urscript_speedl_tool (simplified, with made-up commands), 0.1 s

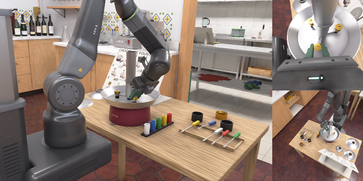R 5 328 1016, -40 76 51, 78 0 62, 25. Base. Camera 1219, 1 29 96, 100 -3 0

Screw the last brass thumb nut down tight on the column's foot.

speedl(in_tool([0.000, -0.005, 0.000, -0.44, 0.00, 0.52]), a=5)
rq_move(255)
set_base([0.000, 0.000, 0.00])
